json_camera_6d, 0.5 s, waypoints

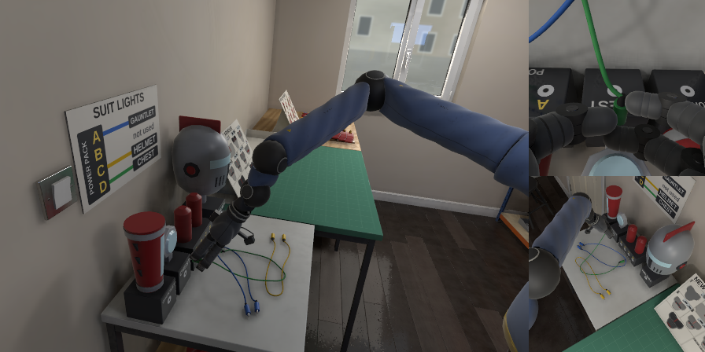R -183 231 914, -61 72 34, -15 31 -94, 0, tips 0 -11 158, 15 16 163, -15 -1 157. Base. Camera 707, 8 -91 -41
{"arm": {"position": [-0.183, 0.231, 0.914], "rotation": [0.781, 0.619, 0.082, -0.150, 0.313, -0.938], "gripper": 0.000, "thumb": [0.000, -0.011, 0.158], "index": [0.015, 0.016, 0.163], "middle": [-0.015, -0.001, 0.157]}, "base": [0.000, 0.000, 0.000]}

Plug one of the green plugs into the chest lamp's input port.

{"arm": {"position": [-0.194, 0.275, 0.936], "rotation": [0.816, 0.576, 0.043, -0.175, 0.317, -0.932], "gripper": 0.000, "thumb": [0.000, -0.003, 0.154], "index": [0.015, 0.003, 0.156], "middle": [-0.015, -0.003, 0.156]}, "base": [0.000, 0.000, 0.000]}
